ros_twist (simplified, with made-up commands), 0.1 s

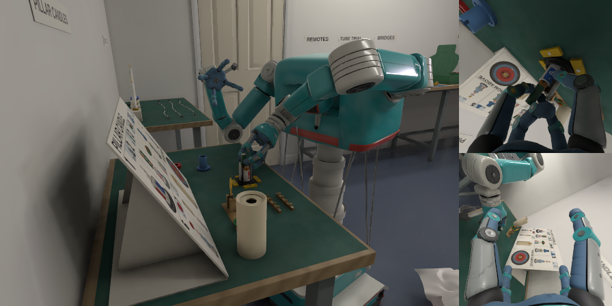R 409 -159 267, 35 93 -7, 90 -32 31, 126, tips 0 -73 123, 72 0 123, 0 72 123, -72 0 123. L 471 42 70, 82 -2 -57, -57 1 -82, 14, tips 0 44 123, 12 0 124, 0 17 79, -11 0 124. Camera 941 646 366, -54 -77 -34, -82 58 -3

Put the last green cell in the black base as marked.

right_twist: {linear: {x: 0.000, y: 0.000, z: 0.000}, angular: {x: 0.00, y: 0.00, z: 0.00}}
right_gripper: {position: 0.126}
right_thumb: {thumb_x: 0.000, thumb_y: 0.000, thumb_z: 0.000}
right_index: {index_x: 0.000, index_y: 0.000, index_z: 0.000}
right_middle: {middle_x: 0.000, middle_y: 0.000, middle_z: 0.000}
right_ring: {ring_x: 0.000, ring_y: 0.000, ring_z: 0.000}
left_twist: {linear: {x: 0.004, y: 0.000, z: -0.006}, angular: {x: 0.00, y: 0.00, z: 0.00}}
left_gripper: {position: 0.014}
left_thumb: {thumb_x: 0.000, thumb_y: 0.000, thumb_z: 0.000}
left_index: {index_x: -0.024, index_y: 0.000, index_z: -0.014}
left_middle: {middle_x: 0.000, middle_y: 0.000, middle_z: 0.000}
left_ring: {ring_x: 0.026, ring_y: 0.000, ring_z: -0.019}
